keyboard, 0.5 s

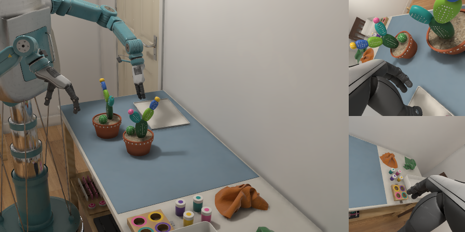R -356 616 1302, 0 100 0, 93 0 -36, 96, tips 15 -12 123, 21 106 124, 4 106 125. L -129 813 1881, 19 95 24, -16 -21 97, 40, tips 15 -19 124, 23 -75 125, 6 -74 125. Base. Camera 976, 1 44 90, 100 -3 0

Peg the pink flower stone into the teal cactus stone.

L> d20 f76 w52 k12 q11 j8
